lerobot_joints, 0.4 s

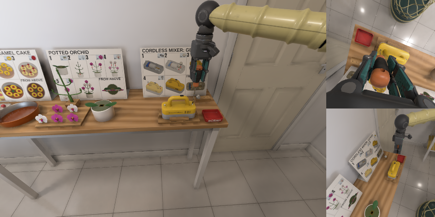R joints 120 30 78 92 -64 -93 -137, 749 -49 239, 0 1 -100, -29 96 1, 30. Torso joints 502. Camera 136 13 513, 78 12 -61, 16 -99 0
{"j1.pos": 120.0, "j2.pos": 29.7, "j3.pos": 78.4, "j4.pos": 91.5, "j5.pos": -63.8, "j6.pos": -92.8, "j7.pos": -137.2, "grip.pos": 27, "t1.pos": 501.7}

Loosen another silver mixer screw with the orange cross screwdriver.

{"j1.pos": 120.5, "j2.pos": 29.5, "j3.pos": 78.4, "j4.pos": 91.1, "j5.pos": -63.4, "j6.pos": -93.2, "j7.pos": -137.7, "grip.pos": 19, "t1.pos": 501.7}
